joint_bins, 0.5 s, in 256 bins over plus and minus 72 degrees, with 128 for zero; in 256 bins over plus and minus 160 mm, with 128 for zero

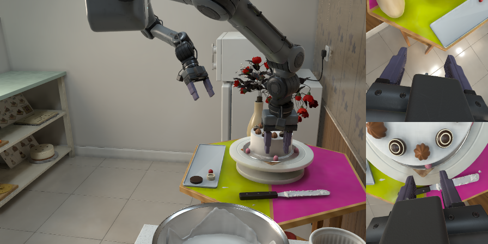R joints 80 51 -116 88 -49 1 42, 473 -325 124, 2 15 -99, 99 -10 0, 45. L joints 6 60 -52 132 -30 -35 50, 299 110 183, 32 -53 -78, -85 -52 0, 70. Torso joints 642. Base. Camera 150 -1261 553, 4 94 -33, 100 -5 -3

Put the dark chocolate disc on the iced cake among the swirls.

125 143 123 162 128 102 147 123 128 128 128 128 128 128 128 191 129 128 128 128
